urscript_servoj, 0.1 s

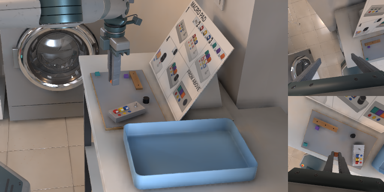R joints 105 25 -114 98 -78 70 47, 614 -102 78, 0 1 -100, 37 -93 -1, 17. L joints 103 41 -90 79 98 -100 39, 690 312 230, 0 0 -100, 0 -100 0, 128. Torso joints 636. Camera 539 -1495 868, 11 85 -52, 99 -10 5
servoj([1.8381, 0.4283, -1.9979, 1.7105, -1.3632, 1.2262, 0.8174]) # right
rq_move(221) # right
servoj([1.8000, 0.7106, -1.5764, 1.3797, 1.7132, -1.7423, 0.6809]) # left
rq_move(0) # left
set_torso([0.636])

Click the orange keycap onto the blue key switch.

servoj([1.8316, 0.5339, -2.0065, 1.6747, -1.3761, 1.2528, 0.6232]) # right
rq_move(236) # right
